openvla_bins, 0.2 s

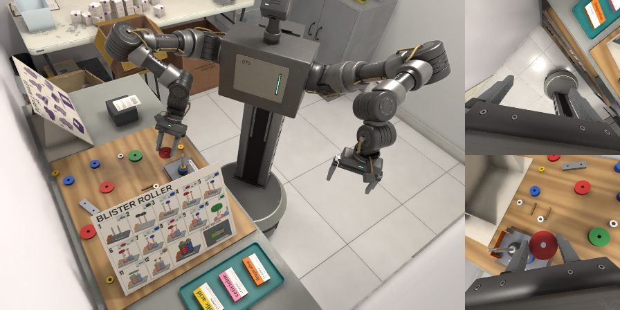R -263 -17 1261, -29 92 25, -92 -34 21, 54. L 362 86 997, -8 66 75, -93 -33 19, 110. Base. Camera 1090, 8 -66 -75

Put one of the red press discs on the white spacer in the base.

136 128 120 126 148 150 102 128 128 128 128 128 128 255 128 128 128
